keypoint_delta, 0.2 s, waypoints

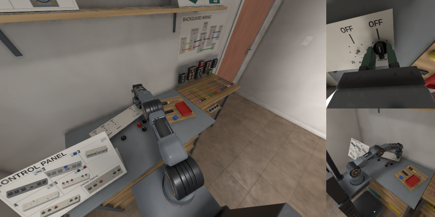R -209 663 704, -10 99 9, 66 0 75, 30. Base. Camera 750, 0 71 71, 100 0 0

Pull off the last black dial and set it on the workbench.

R500505500500501500500500499 B500500500
